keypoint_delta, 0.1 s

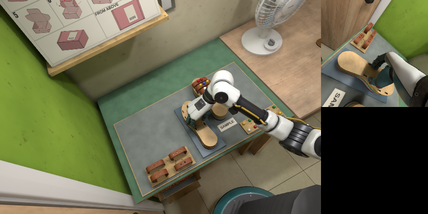R 27 809 355, -1 100 1, -90 -1 -44, 30, tips 16 24 124, 24 70 125, 6 69 125, -10 40 66, -22 39 60. Base. Camera 896, -15 87 47, 99 17 0

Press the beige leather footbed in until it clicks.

R502510500497501495505500499t499500500i500500500m500501500r500500500l500500500 B500500500
